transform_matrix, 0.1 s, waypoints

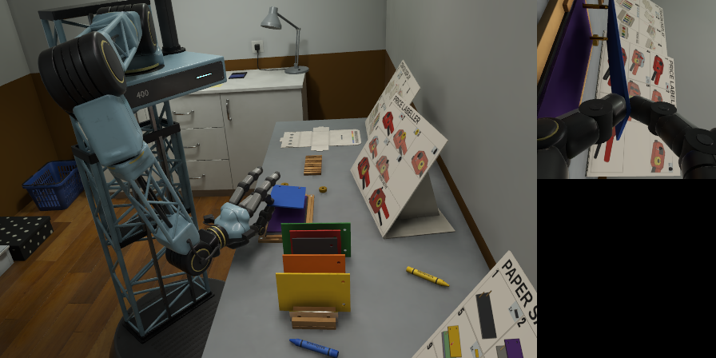R 462 88 88, -7 100 -3, 1 3 100, 0, tips 0 -11 174, 30 94 176, 0 9 177, -30 94 176. Camera 1268 -627 704, -67 60 -44, 70 71 -9
matrix: -0.997 0.006 -0.073 0.462 -0.073 0.030 0.997 0.088 0.009 1.000 -0.029 0.088; gripper: 0.000; thumb: 0.000 -0.011 0.174; index: 0.030 0.094 0.176; middle: 0.000 0.009 0.177; ring: -0.030 0.094 0.176

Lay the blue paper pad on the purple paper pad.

matrix: -0.997 -0.001 -0.073 0.462 -0.073 0.047 0.996 0.088 0.002 0.999 -0.047 0.080; thumb: 0.000 0.010 0.163; middle: 0.000 -0.026 0.156
